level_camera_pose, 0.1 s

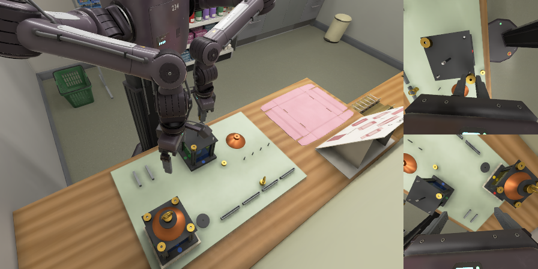R -49 535 352, 0 100 0, -27 0 -96, 110. L 35 625 595, 0 100 0, -34 0 94, 22. Base. Camera 818, 4 78 62, 100 -6 0
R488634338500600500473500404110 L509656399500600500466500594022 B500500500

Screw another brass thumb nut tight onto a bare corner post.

L508659398499600499462500592017
